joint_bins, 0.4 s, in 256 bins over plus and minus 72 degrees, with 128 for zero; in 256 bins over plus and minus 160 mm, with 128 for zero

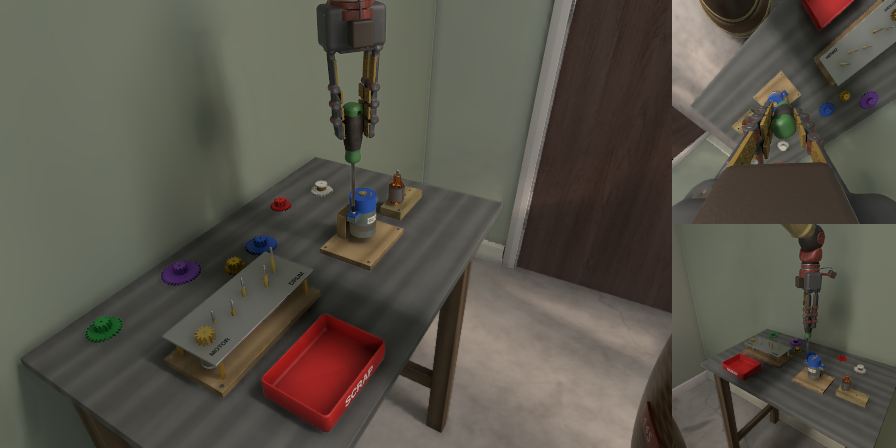R joints 26 26 24 72 0 58 -152, 635 -291 261, 0 0 -100, 81 59 0, 32. Torso joints 260. Camera 440 419 550, 26 -80 -55, -96 -29 -3

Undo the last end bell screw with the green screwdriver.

128 128 128 128 128 128 123 0 128
